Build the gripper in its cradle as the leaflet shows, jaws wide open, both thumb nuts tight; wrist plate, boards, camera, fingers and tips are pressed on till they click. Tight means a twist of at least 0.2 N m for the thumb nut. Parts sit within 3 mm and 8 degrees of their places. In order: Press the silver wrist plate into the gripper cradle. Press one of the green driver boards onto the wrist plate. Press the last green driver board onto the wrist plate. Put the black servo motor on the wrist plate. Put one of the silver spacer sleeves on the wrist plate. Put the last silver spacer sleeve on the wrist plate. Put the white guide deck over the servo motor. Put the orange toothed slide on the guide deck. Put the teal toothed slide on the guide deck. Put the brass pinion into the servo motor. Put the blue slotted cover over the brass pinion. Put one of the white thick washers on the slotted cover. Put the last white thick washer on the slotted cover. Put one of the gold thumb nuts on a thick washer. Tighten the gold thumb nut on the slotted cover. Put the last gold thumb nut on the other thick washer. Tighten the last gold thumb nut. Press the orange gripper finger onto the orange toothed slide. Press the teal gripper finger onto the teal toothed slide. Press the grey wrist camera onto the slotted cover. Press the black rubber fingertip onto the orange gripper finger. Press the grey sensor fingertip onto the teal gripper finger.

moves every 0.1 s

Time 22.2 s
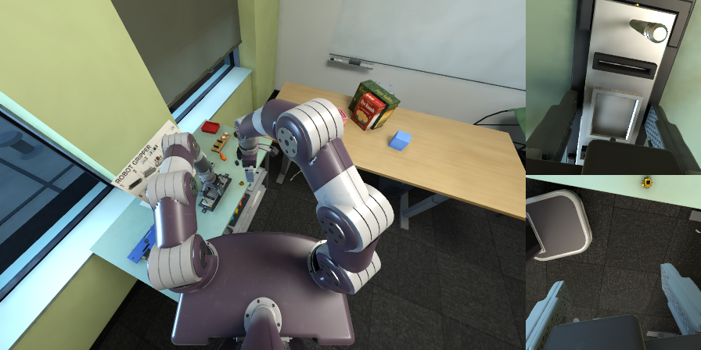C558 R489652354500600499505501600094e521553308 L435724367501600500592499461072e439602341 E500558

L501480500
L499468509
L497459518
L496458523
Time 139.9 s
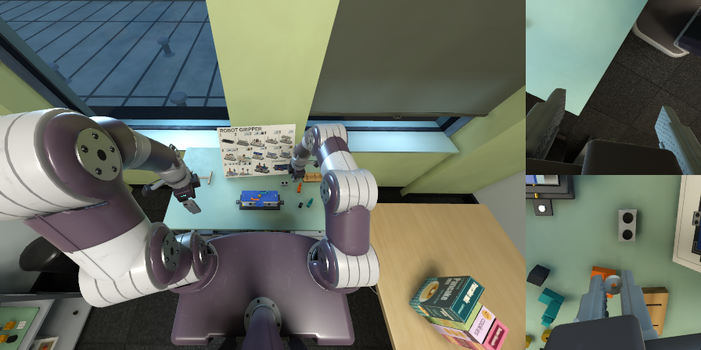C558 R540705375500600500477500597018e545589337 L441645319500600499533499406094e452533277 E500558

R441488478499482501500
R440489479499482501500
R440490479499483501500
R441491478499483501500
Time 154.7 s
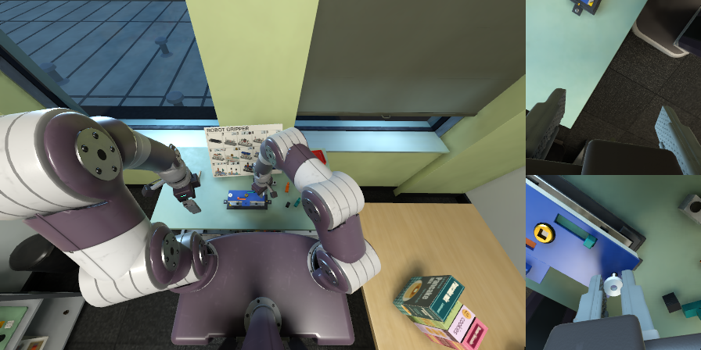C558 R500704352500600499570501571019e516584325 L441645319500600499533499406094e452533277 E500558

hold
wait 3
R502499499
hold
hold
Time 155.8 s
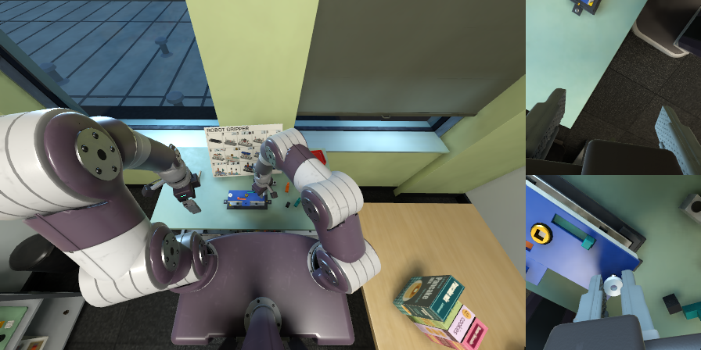C558 R501705352500600499570501571019e516585326 L441645319500600499533499406094e452533277 E500558

R501502499
R500501500
R500502500
R500503499
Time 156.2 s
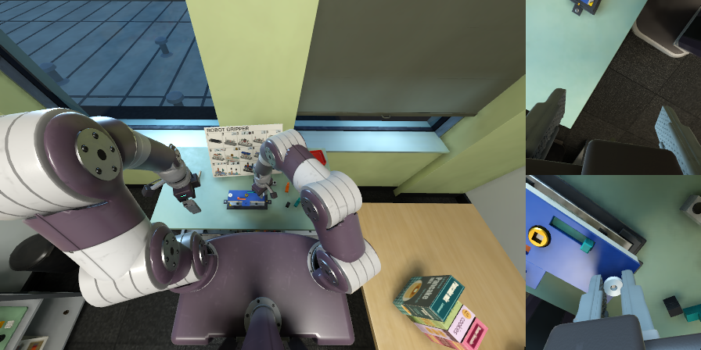C558 R500706352500600499570501571019e516586326 L441645319500600499533499406094e452533277 E500558

R501505499
R501505499
R501505499
hold
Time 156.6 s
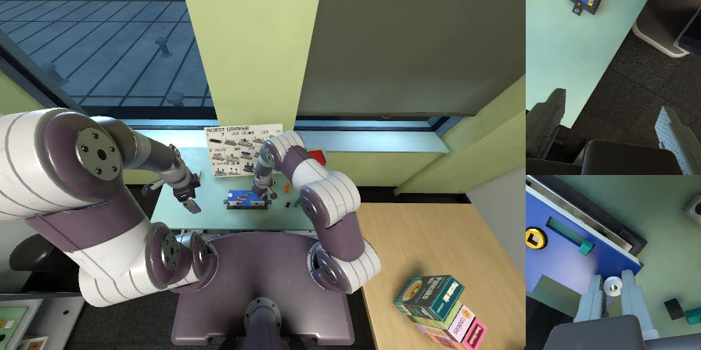C558 R500708352500600499570500571019e516587327 L441645319500600499533499406094e452533277 E500558

hold
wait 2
R500501499500500500513
hold
hold
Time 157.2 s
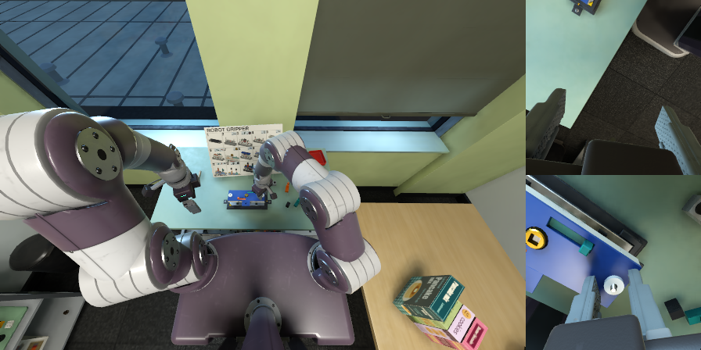C558 R500708352500600500570500571032e515587327 L441645319500600499533499406094e452533277 E500558

R501500499
R501499499
R501492499
R504484499
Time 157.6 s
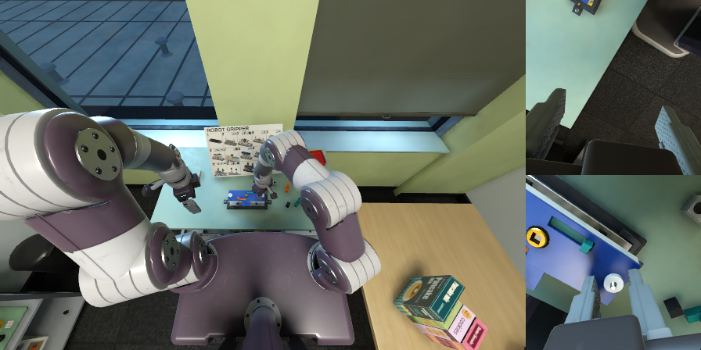C558 R501706352500600500570500571032e516586326 L441645319500600499533499406094e452533277 E500558

R519480497500502500500
R536482495500503500500
R551491495500505500500
R561500494500506500500
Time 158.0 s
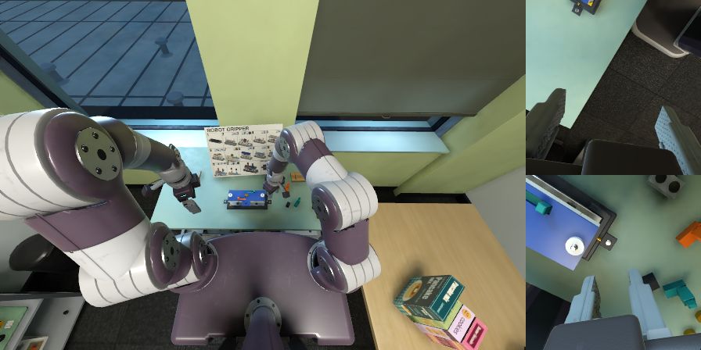C558 R517701351499600500574501567032e525579326 L441645319500600499533499406094e452533277 E500558

R565507493500507500500
R566511493500508499514
R564514494500508499500
R563516493500508499500
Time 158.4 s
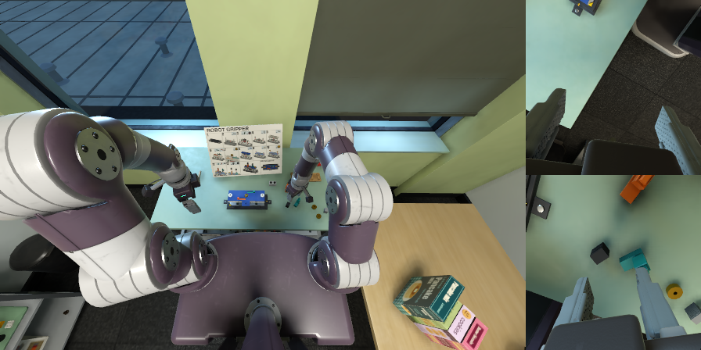C558 R543706349499600500581501559046e543580330 L441645319500600499533499406094e451533277 E500558

R562517494500508499500
R558519493500507499500
R550519494500505499500
R540518495500503499500
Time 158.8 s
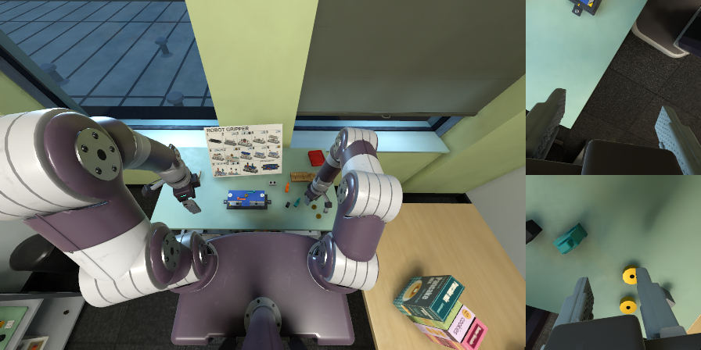C558 R565714347499600499586502551046e561587331 L441645319500600499533499406094e451533277 E500558

R524516497
R511514498501501499500
R503508498
R501502499
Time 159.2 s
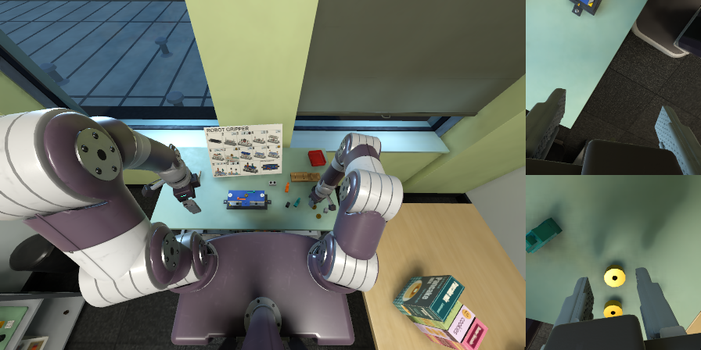C558 R570718347499600500586501550046e567593331 L441645319500600499533499406094e451533277 E500558

hold
hold
R502504496
R503510493
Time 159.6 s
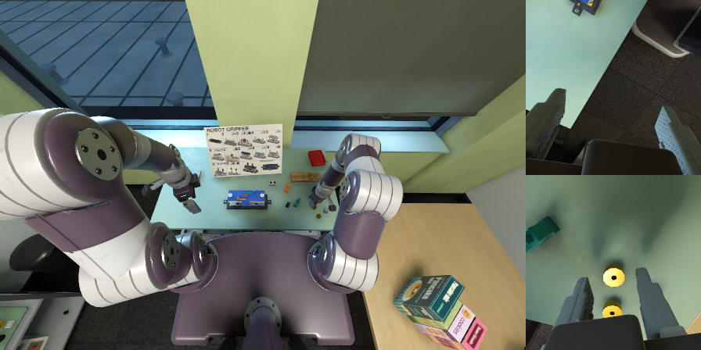C558 R570720346499600500586501550046e567593331 L441645319500600499533499406094e451533277 E500558

R503517493
R502521496
R501518498
R500512499
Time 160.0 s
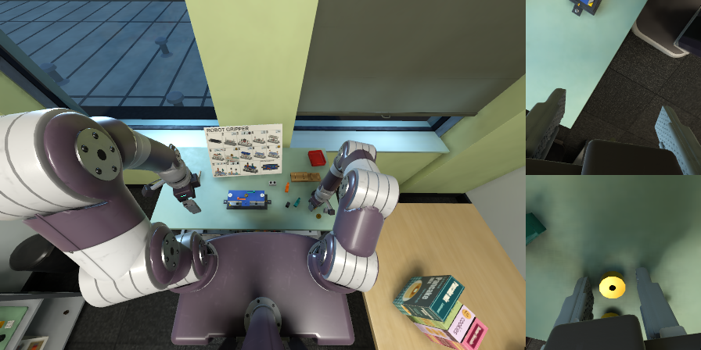C558 R571728345499600500586501550046e568601332 L441645319500600499533499406094e451533277 E500558

R500506499
hold
hold
R499498499500500500460
